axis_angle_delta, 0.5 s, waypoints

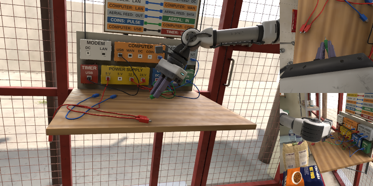R 635 -135 67, 29 40 -87, 94 -29 18, 11. Base. Camera 254 361 231, 65 -71 -26, -72 -69 7

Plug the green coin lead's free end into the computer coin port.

position: 5.0 -5.4 5.5; rotation: -0.18 0.02 -0.98 48.1; gripper: 0.0
base: 0.0 0.0 0.0
